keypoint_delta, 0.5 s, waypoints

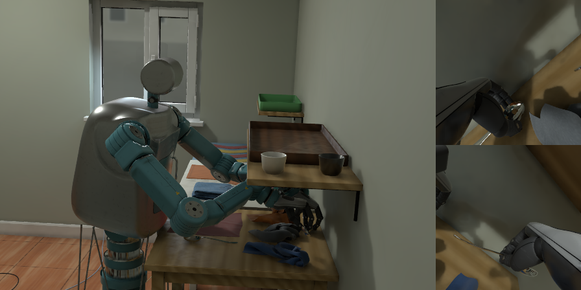R 312 619 1668, 43 90 -6, 89 -44 -14, 0, tips 16 42 124, 21 48 125, 5 49 124. L 360 690 1880, 5 100 0, -100 5 2, 37, tips 15 -19 124, 21 -72 126, 4 -72 126. Base. Camera 710, 1 21 98, 100 -4 0

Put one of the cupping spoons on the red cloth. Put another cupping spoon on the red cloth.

R500500500t505515494i499495498m500498499 L500500500517499500483501500t500493500i500511500m500511500
